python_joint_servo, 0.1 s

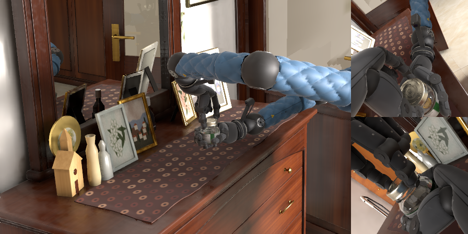R joints 73 -9 -90 61 -90 -7 -112, 517 313 106, -28 96 -3, 96 28 0, 17, tips 14 30 120, 26 70 123, 6 57 121, -14 43 56. L joints -54 131 55 79 148 -70 -69, 532 278 153, -7 -1 -100, -8 100 -1, 27, tips 16 -16 123, 26 -74 124, 6 -44 73, -13 -40 65. Torso joints 345. Camera -296 1724 688, 52 -80 -30, -84 -53 -5
right.servo_j([1.267, -0.150, -1.566, 1.072, -1.578, -0.114, -1.963])
right.gripper.move(0.017)
right.move_thumb(0.014, 0.030, 0.120)
right.move_index(0.026, 0.070, 0.123)
right.move_middle(0.006, 0.057, 0.121)
right.move_ring(-0.014, 0.043, 0.056)
left.servo_j([-0.945, 2.292, 0.961, 1.386, 2.578, -1.229, -1.208])
left.gripper.move(0.027)
left.move_thumb(0.016, -0.016, 0.123)
left.move_index(0.026, -0.074, 0.124)
left.move_middle(0.006, -0.044, 0.073)
left.move_ring(-0.013, -0.040, 0.065)
torso.move(0.345)

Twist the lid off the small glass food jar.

right.servo_j([1.267, -0.151, -1.565, 1.072, -1.576, -0.111, -1.968])
right.gripper.move(0.002)
right.move_thumb(0.023, 0.073, 0.097)
right.move_index(0.025, 0.057, 0.121)
right.move_middle(0.006, 0.040, 0.113)
right.move_ring(-0.013, 0.043, 0.056)
left.gripper.move(0.010)
left.move_thumb(0.023, -0.071, 0.098)
left.move_index(0.022, -0.024, 0.096)
left.move_middle(0.006, -0.044, 0.070)
left.move_ring(-0.013, -0.040, 0.062)
